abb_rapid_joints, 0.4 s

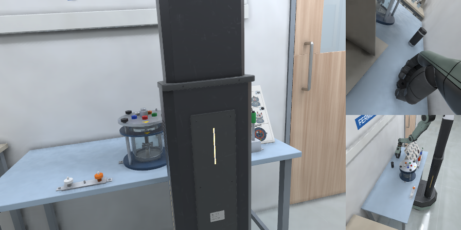R joints 36 26 37 32 -85 -127, 485 -170 19, 0 0 -100, 13 99 0, 29, tips 20 32 148, 31 80 150, 8 80 149, -13 48 80. Torso joints 824. Base. Camera -740 210 439, 95 -17 -24, -20 -98 -8
MoveAbsJ [35.7,26.5,37.4,31.9,-84.5,-127.4], vmax, fine, tool0;
g_MoveTo 29.2;
Set_thumb [19.9,31.7,148.5];
Set_index [30.8,80.2,149.6];
Set_middle [8.0,79.8,149.4];
Set_ring [-13.3,48.4,80.0];
Set_torso [824.3];
Set_base [0.0,0.0,0.0];

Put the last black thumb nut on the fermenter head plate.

MoveAbsJ [35.7,26.8,36.6,32.0,-84.2,-127.7], vmax, fine, tool0;
g_MoveTo 19.1;
Set_thumb [19.9,36.2,148.5];
Set_index [30.8,74.0,149.6];
Set_middle [8.0,74.5,149.4];
Set_ring [-13.3,48.4,80.1];
Set_base [0.1,0.0,0.0];
